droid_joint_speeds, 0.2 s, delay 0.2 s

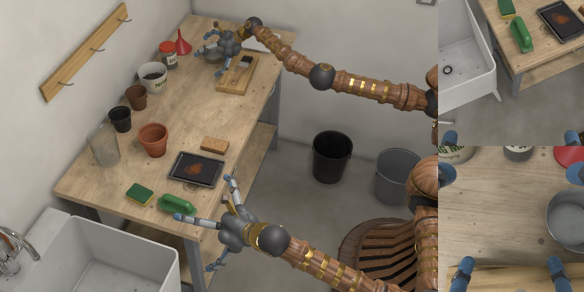R joints -12 97 91 48 118 59 -94, 1091 -379 121, 73 6 -68, -42 -74 -52, 172, tips 0 -95 179, 96 0 179, 0 96 179, -96 0 178. L joints 98 104 -74 100 -54 51 -68, 677 575 277, 73 -34 -59, 9 -81 58, 195, tips 0 137 158, 138 0 161, 0 -137 162, -137 0 162. Torso joints 150. Camera 330 1257 1455, 28 -61 -74, -93 -37 -5

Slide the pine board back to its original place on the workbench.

[0.05, -0.06, 0.02, -0.11, 0.01, -0.07, 0.03, 0.12, 0.000, 0.000, 0.000, 0.000, 0.000, 0.000, 0.000, 0.000, 0.000, 0.000, 0.000, 0.000, 0.00, 0.00, 0.00, 0.00, 0.00, 0.00, 0.00, 0.00, 0.000, 0.000, 0.000, 0.000, 0.000, 0.000, 0.000, 0.000, 0.000, 0.000, 0.000, 0.000, 0.000]
